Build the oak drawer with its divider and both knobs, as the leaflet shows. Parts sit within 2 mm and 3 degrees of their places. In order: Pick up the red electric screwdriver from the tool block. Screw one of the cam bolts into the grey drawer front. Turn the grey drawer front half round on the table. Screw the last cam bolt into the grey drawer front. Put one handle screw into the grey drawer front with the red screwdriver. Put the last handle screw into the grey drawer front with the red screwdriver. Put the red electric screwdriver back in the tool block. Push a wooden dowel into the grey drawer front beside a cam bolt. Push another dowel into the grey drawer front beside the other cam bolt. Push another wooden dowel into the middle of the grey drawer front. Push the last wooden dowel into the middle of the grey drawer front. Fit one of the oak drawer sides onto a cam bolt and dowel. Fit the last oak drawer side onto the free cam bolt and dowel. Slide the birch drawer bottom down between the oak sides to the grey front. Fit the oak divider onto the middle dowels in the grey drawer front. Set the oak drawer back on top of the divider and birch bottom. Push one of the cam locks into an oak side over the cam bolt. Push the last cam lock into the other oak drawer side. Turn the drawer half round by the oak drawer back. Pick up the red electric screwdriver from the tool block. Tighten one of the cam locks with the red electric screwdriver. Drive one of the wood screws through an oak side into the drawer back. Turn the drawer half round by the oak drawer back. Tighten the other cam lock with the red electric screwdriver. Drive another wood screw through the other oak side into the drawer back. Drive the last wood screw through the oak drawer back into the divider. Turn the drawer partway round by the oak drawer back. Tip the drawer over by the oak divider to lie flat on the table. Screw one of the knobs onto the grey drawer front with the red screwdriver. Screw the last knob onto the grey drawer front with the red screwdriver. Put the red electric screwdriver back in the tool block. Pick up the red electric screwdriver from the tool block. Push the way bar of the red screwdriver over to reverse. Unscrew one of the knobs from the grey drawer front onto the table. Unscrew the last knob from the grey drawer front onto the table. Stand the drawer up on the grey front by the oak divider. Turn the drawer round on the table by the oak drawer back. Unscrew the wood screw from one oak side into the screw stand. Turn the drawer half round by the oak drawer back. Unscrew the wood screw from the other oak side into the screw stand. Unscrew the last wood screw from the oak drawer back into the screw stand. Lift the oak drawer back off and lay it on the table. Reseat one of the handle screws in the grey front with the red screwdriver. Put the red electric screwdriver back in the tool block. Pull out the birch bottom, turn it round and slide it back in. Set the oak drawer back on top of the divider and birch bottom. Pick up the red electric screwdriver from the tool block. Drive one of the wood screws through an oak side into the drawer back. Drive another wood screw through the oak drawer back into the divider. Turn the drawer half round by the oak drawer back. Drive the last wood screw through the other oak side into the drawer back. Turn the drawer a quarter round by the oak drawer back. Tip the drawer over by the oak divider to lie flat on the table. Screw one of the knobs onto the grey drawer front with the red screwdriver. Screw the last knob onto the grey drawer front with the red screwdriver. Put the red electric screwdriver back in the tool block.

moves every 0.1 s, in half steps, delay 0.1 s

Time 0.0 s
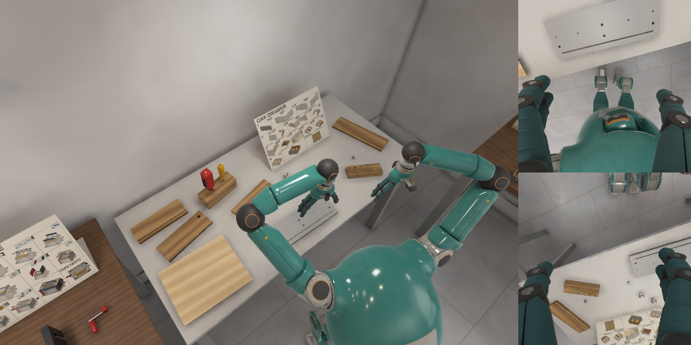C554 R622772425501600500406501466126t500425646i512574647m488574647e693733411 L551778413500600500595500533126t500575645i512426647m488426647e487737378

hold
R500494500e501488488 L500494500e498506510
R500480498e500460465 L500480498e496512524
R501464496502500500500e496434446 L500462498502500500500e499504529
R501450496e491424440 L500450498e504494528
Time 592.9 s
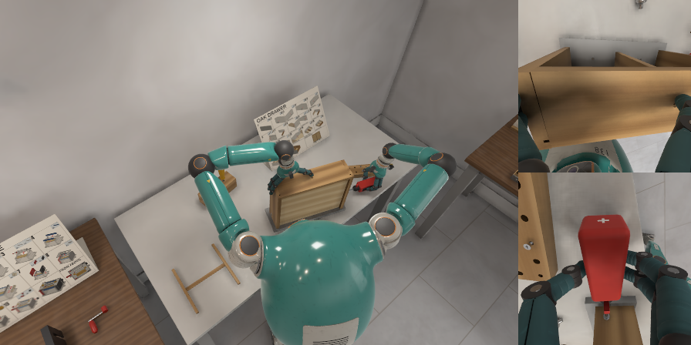C554 R626838481478597494532501405035t500474645i512526646m488526646e656736428 L527786446517598506594482530126t500592634i512408635m488408635e443731426

hold
Li500507504m500508505
Lt500498502i500507505
Lm500509506
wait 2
R492498498e490494508 Lt500497501m500509505
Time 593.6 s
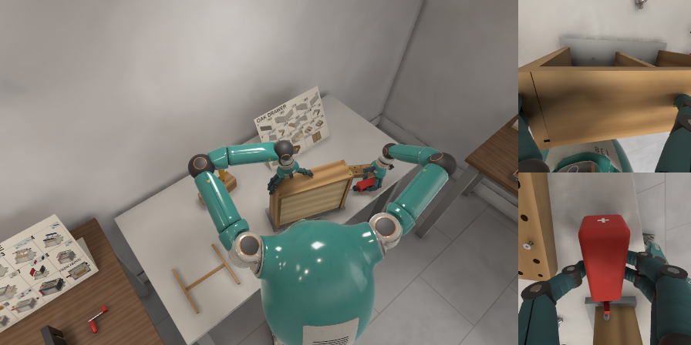C554 R626838481478597494532502405035t500474645i512526646m488526646e656736428 L527786446517598506594482530126t500592635i512408635m488408635e443731426

R502498500e495498505 Li500508505m500510505
R517498508e504510499
R533502510
R537500511
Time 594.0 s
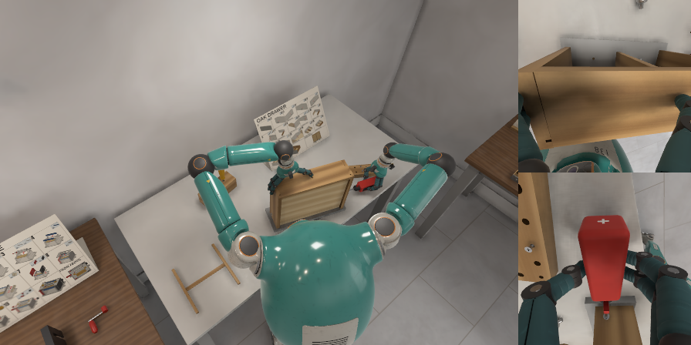C554 R627838481477597493533501405035t500474645i512526646m488526646e656737428 L526786446517598506594482530126t500592634i512410636m488411636e443731426

R525500508 Li500505503m500505503
R511500505 Li500504502m500503503
Lt500498502m500502502
R502498500 Li500503501
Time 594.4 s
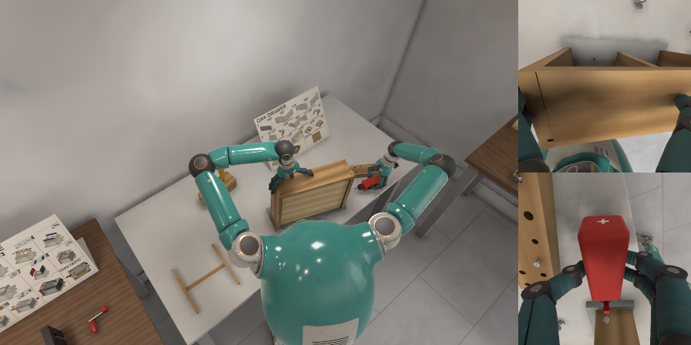C554 R633839483477597493533501405035t500474645i512526646m488526646e657738428 L527786446517598506594482530126t500592634i512412637m488413638e444731426

Li500501501m500502501
Lm500501501
Li500499500
R503492503503498503500 Lm500500501
R509478504511496507500 Lm500501500
R520454511521492515500 Li500500499m500500499
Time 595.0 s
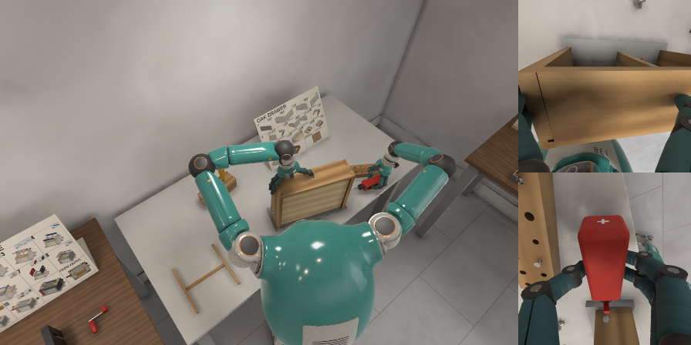C554 R633838483477597494533502406035t500474645i512526646m488526646e657738427 L527786446518598506594481530126t500592634i512411637m488411637e444731426

R535428518533486524500 Li500499499
R546408523544482531500
R549400526550480532500 Li500499499m500499499
R549398528551478528500 Li500499499m500499499
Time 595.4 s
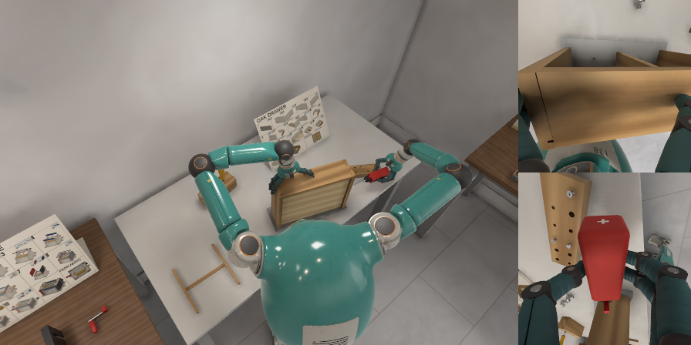C554 R638827487465593509538523411035t500474645i512526646m488526646e667737414 L527786446518598506594481529126t500592634i512411636m488411636e444731426

R547400529548478522500 Lm500499499
R543402528548478515500 Lm500499500
R539406528549480511500
R535416525545482509500
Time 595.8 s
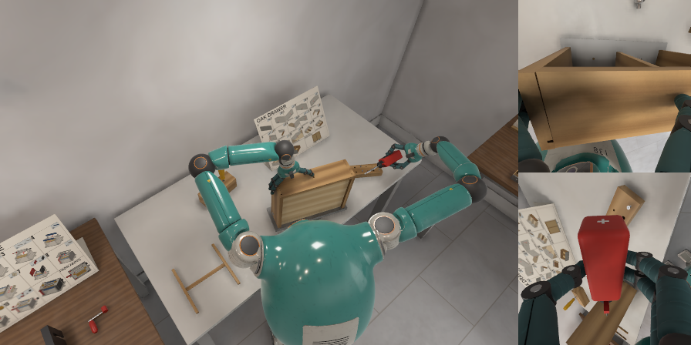C554 R648804493446577534543560433035t500474645i512526646m488526646e672737402 L528786446518598506594481529126t500592634i512410635m488410635e444731426

R523446518530488503500
R510472511516492500500e507510497 Lt500497501
R504482507510494500500e507518496
R507482504510496500500e507516496
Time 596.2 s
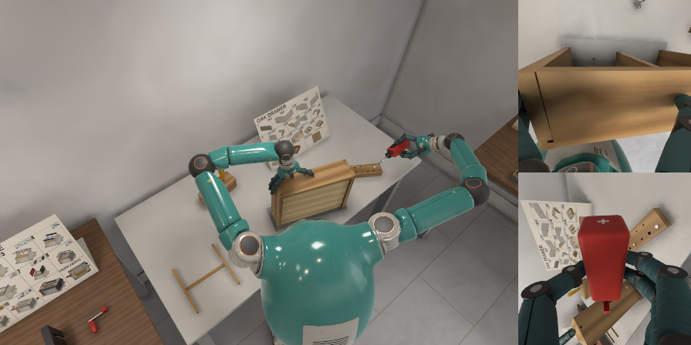C554 R654789498438563547547578458035t500474645i512526646m488526646e673737400 L528786446518598506594481529126t500592634i512410635m488409636e444731426

R509476506514496501500e506514491
R509476506512494501500e505518497
R507478506512494501500e504514501 Lt500498502
R504478507513496499500e504512499
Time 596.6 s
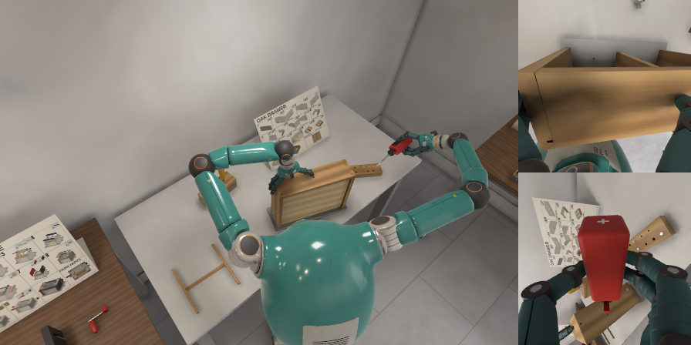C554 R656785499437559550549580466035t500474645i512526646m488526646e674741399 L528786446518598506594481529126t500592634i512410635m488409636e444731426

R506476508513496499500
R507478506513496499500
R509458512528490496500e503510497
R514440520544482490500e504520501 Lt500497502
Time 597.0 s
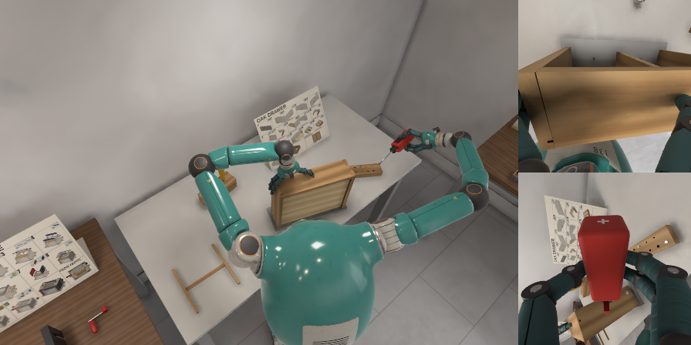C554 R657780501436555553551583476035t500474645i512526646m488526646e675742398 L528786446518598506594481529126t500592634i512410635m488409636e444731426

R507444522553480484500e505522497
R493452521556480478500e506518493
R478482513553480473500e508524485
R465496510554482472500e511532480
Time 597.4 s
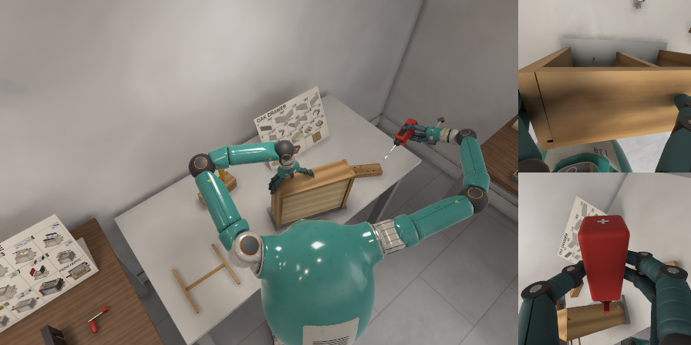C554 R658770505434543561562578512035t500474645i512526646m488526646e676747397 L528786446518598506594481529126t500592634i512410635m488409636e444731426

R450522505552484469500e515552473 Le504492499
R439538498551486467500e517578473
R430560494547488464500e511600470
R419558493548490462500e505592470
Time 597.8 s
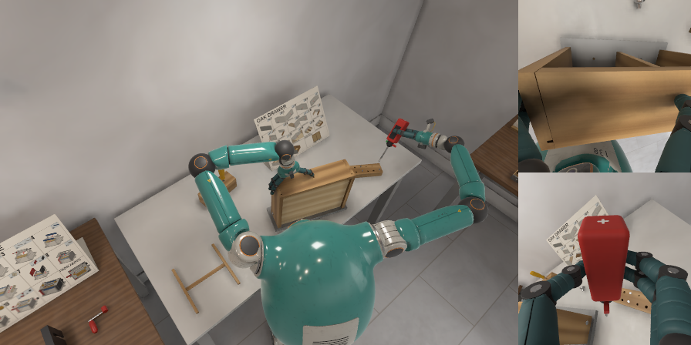C554 R650772506434535567572554543035t500474645i512526646m488526646e679758392 L528786446518598506594481529126t500592634i512410635m488409636e444730426

R416564491544492461500e501562480
R419576487537494464500 Lt500498502
R437556489529496472500
R459534492519498482500
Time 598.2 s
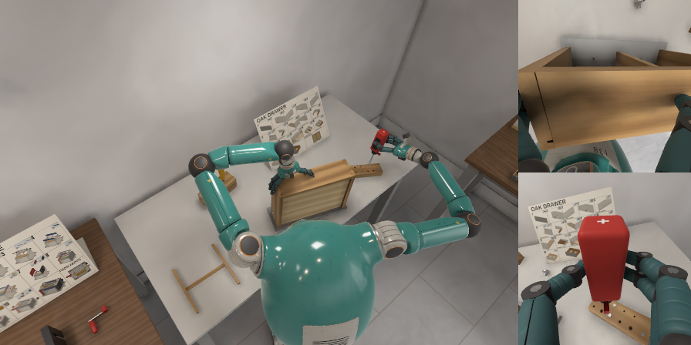C554 R631789505440530574579510560035t500474645i512526646m488526646e679773387 L528786446518598506594481529126t500592634i512409635m488409636e444730426

R481518495510500492500
R494506499502500499500
hold
hold
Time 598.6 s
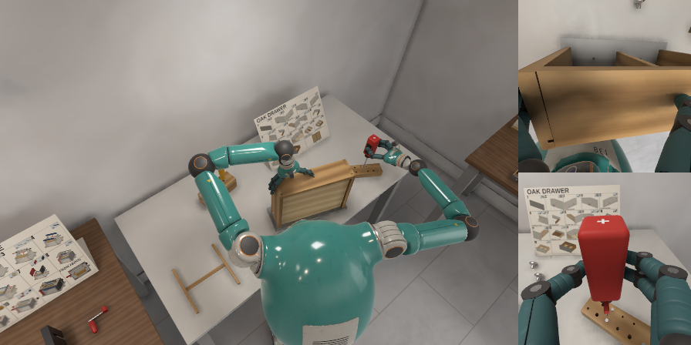C554 R625794503442528577579498561035t500474645i512526646m488526646e679775386 L528786446518598506594481529126t500592635i512409635m488409636e444730426

R500508500 Lt500498501
R500518500t500541479i500462482m500462481
R500522500
R500520500
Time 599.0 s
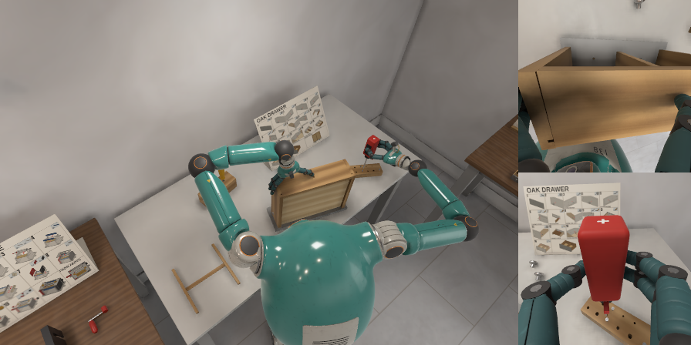C554 R625796504442528577579498561035t500474645i512526646m488525646e679777387 L528786446518598506594481529126t500592634i512410635m488409636e444730426

hold
hold
R500498500
Lt500497501
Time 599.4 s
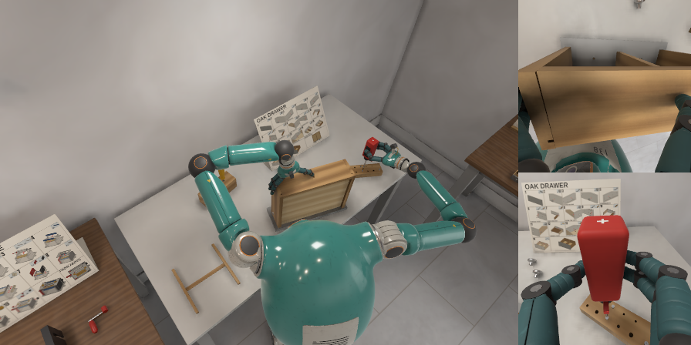C554 R625799504442528576579498561035t500474645i512526646m488525646e678779386 L528786446518598506594481529126t500592634i512409635m488409636e444730426

hold
Lt500497502
R500498498 Lt500497502
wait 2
R502498500
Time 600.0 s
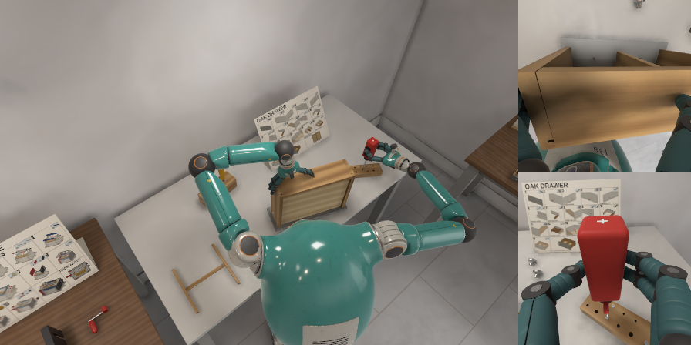C554 R625799503442528576579498561035t500474645i512526646m488525646e678779386 L528786446518598506594481529126t500592634i512409635m488409636e444730426

Lt500497502
R500498500
hold
R498500500
Lt500497503
R500500500
hold
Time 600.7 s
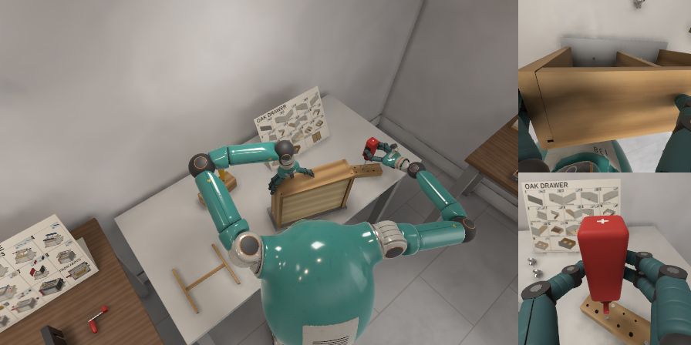C554 R625799504442528576579498561035t500474645i512526646m488525646e678779386 L528786446518598506594481529126t500592634i512409635m488409636e444730426

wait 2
R500502500
R500506500 Lt500497501
R500508500
R500508500
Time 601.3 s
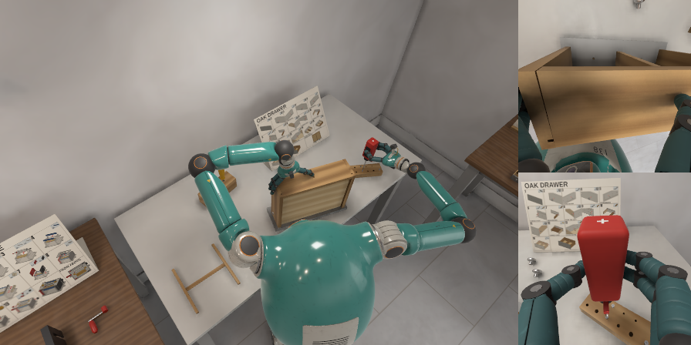C554 R625800504442528576579498561035t500474645i512526646m488525646e678780386 L528786446518598506594481529126t500592635i512409635m488409636e444730426

R500510500
R500514500
hold
hold
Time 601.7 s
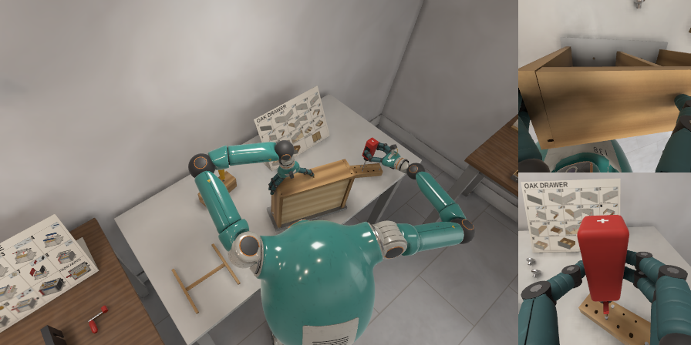C554 R625800504442527577579498561035t500474645i512526646m488525646e678781386 L527786446518598506594481529126t500592634i512409635m488409636e444730426

R500510498
hold
hold
R500502498
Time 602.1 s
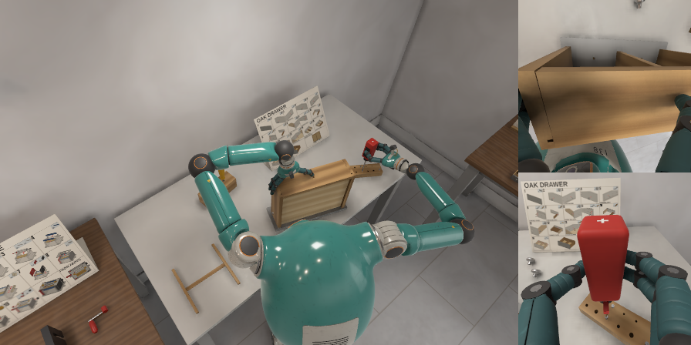C554 R625801504442527577579498561035t500474645i512526646m488525646e678782386 L527786446518598506594481529126t500592634i512409635m488409636e444730426

R500494498 Lt500497503
R500476500
R500456502
R500446500
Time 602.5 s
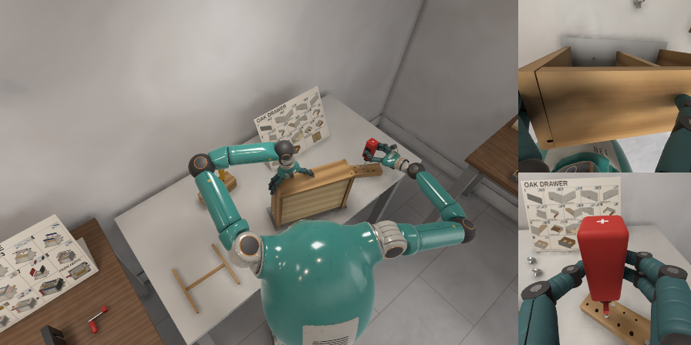C554 R625800503442528576579498561035t500474645i512526646m488525646e678779386 L528786446518598506594481529126t500592634i512409635m488409636e444730426

R500450498
R502462500
R502476500 Lt500497501
hold
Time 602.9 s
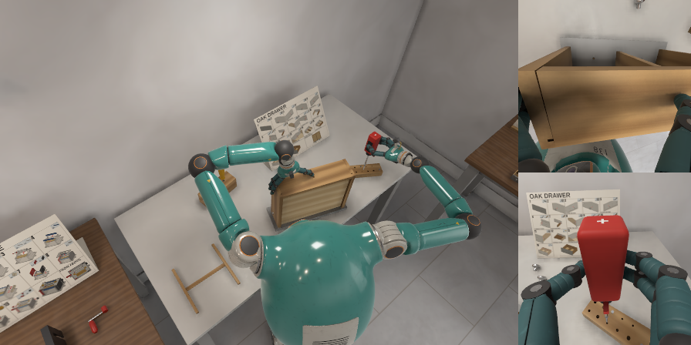C554 R625789503442528576579498561035t500474645i512526646m488525646e680772387 L528786446518598506594481529126t500592635i512409635m488409636e444730426

R500496500
hold
hold
R499494506508500494500
R495488511515502487500
